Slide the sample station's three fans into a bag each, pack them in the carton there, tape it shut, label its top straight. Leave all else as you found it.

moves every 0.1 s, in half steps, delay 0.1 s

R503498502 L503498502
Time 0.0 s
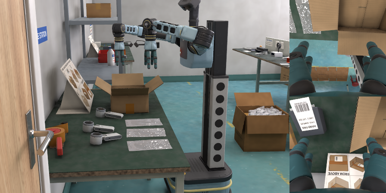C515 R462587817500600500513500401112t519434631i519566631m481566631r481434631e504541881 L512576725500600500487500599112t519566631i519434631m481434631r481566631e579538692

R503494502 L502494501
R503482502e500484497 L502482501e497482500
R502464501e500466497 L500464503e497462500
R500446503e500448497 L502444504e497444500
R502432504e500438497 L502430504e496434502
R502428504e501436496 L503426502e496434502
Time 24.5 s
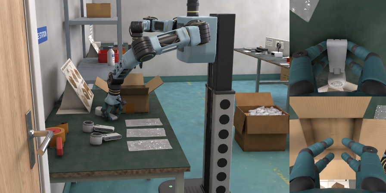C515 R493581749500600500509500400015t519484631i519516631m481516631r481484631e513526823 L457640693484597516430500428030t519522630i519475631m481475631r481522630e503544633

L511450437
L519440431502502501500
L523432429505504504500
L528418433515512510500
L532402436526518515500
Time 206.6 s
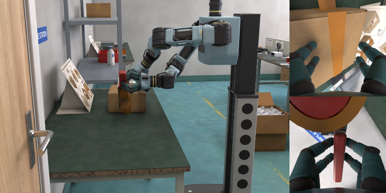C515 R477589675400501500500571430015t520488630i519519631m481517630r481486630e549585749 L485607742444581517418443501083t518550631i519450631m481450631r481550631e525536662

R504474482479500501500
R503486490
Li500483497
hold
hold
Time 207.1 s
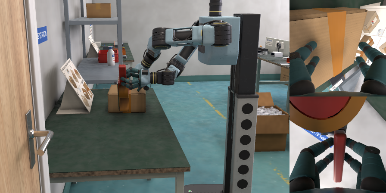C515 R477585672400500500500562421015t520488630i519519631m481517630r481486630e549585747 L485607742444581517418443501083t518550631i519450631m481450631r481550631e525535662

hold
hold
hold
R502500501 Li500483496
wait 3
L503466500t500506500i500477494m500494500r500506500
L503424500t500514501i500465490m500484500r500516500e493454487
L503382500t500514500i500467489
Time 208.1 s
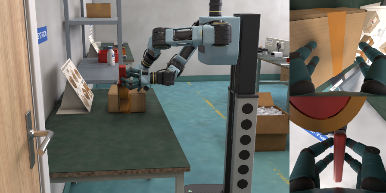C515 R477585672400500500500562421015t520488630i519519631m481517630r481486630e549585747 L485605742444581517418443501098t518553631i519438629m481447631r481553631e524533661

L504358498504500498500t500510500i500495501
Rt499525486m500456467 L503336490512502482500i500512506
L503314480521506463500i500516508
L501294463529508447500
L503280444534510440500i500505502e492448404
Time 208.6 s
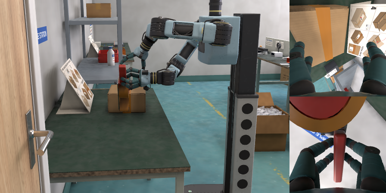C515 R477585672400500500500562421015t519488630i519519631m481517631r481486630e549585747 L485571740457587525410456497112t518566631i519432630m481434631r481566631e521520650

R501498498 L506290425537512437500e495458409
L510312413536512439500
L511362402529512447500
L509412392519510456500
L504454373505506471500
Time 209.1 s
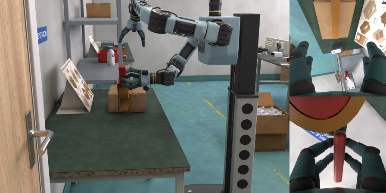C515 R477585672400500500500562421015t519488630i519519631m481517631r481486630e549585747 L487540726490589544401490498112t518566631i519434631m481434631r481566631e521515633

L500480352492504484500e512504405
L494492324483502492500
L489496308480502497500
L487496319481502498500
L491498347484500498500
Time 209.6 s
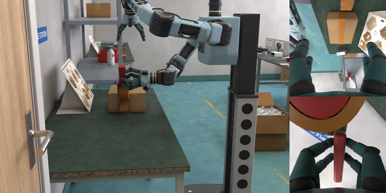C515 R477585672400500500500562422015t519488630i519519631m481517631r481486630e549585747 L485536691499592539400499499112t518566631i519434631m481434631r481566631e525517612

L494498401
L498498448e513496474
hold
R502498504500500500500
hold
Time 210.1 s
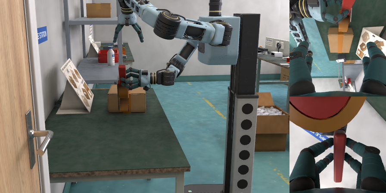C515 R477585672400500500500562421015t519488630i519519631m481517631r481486630e549585747 L484536678500594535400500499112t518566631i519434631m481434631r481566631e528517605

hold
hold
hold
R503496502 L503500505
L504500508
hold
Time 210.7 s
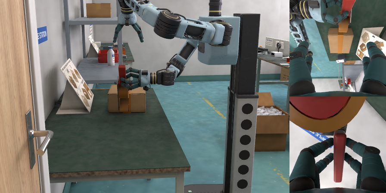C515 R477585672400500500500561421015t519488630i519519631m481517631r481486630e549585747 L484536678500594534400500499112t518566631i519434631m481434631r481566631e528517605

hold
hold
hold
R500488497522500502500 L507516465497496510500
R498478493543500501500 L510532429495492519500
R497470490560500502500t499524487i500455466 L514546399495488526500
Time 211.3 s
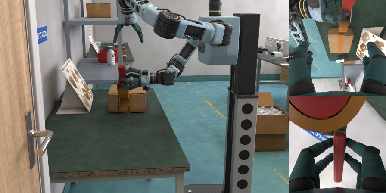C515 R477585672400500500500565424015t519488630i519519631m481517631r481486630e548584746 L484538676497594534400498498112t518566631i519434631m481434631r481566631e530518601

R497468495567500502500 L515552384493488528500
R494470518570500502500 L516554383492486529500e588528399
R490470545570500502500 L515554384492486529500
R486474576568500501500 L515552387492486529500
R483476596566500501500e472474593 L517554386492486529500
